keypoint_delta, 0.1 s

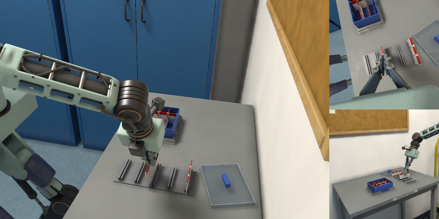R -25 539 625, 12 89 44, 97 0 -26, 1. Base. Camera 608, 1 52 85, 100 -2 0

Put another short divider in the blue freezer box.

R498469506510500498501500499 B500500500
